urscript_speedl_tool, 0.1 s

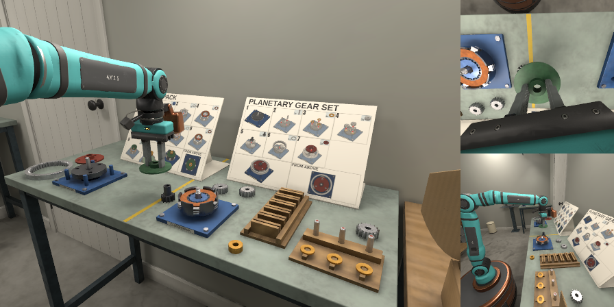R -221 293 782, -1 100 0, -95 -1 30, 33. Camera 406, 0 32 95, 100 1 0

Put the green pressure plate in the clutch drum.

speedl(in_tool([-0.003, -0.247, -0.028, 0.05, -0.05, 1.55]), a=5)
rq_move(204)
